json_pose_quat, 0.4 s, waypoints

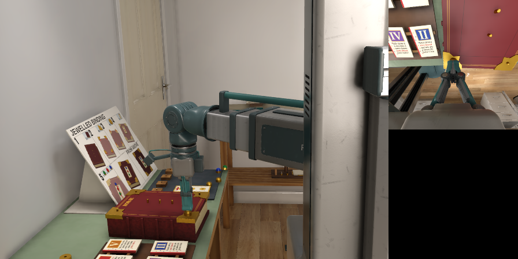R 362 449 95, 0 0 -100, 100 -3 0, 0. Camera -597 282 510, 97 14 -22, 13 -99 -5
{"arm": {"position": [0.362, 0.449, 0.095], "rotation": [0.000, 0.718, 0.696, 0.002], "gripper": 0.000}}

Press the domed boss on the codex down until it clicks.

{"arm": {"position": [0.364, 0.449, 0.097], "rotation": [0.000, 0.718, 0.696, 0.000]}}
